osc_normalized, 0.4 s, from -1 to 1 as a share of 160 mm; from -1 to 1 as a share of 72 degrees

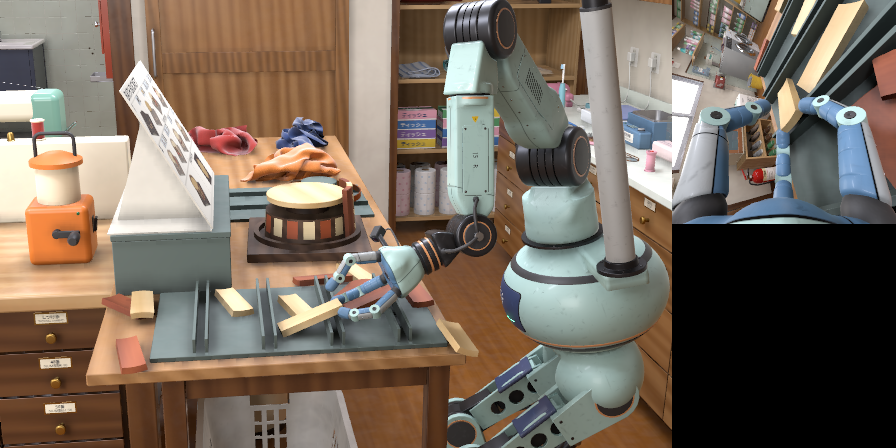R 405 337 61, 90 19 -38, -38 -6 -92, 38, tips 0 -26 145, 25 13 146, -25 13 146. Base. Camera 464 1737 633, -4 -95 -30, -100 4 0

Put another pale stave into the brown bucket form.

[0.000, 0.000, -0.003, 0.000, 0.000, 0.000, 0.76, 0.000, 0.017, -0.007, -0.024, -0.011, -0.009, 0.024, -0.012, -0.009, 0.000, 0.000, 0.000]
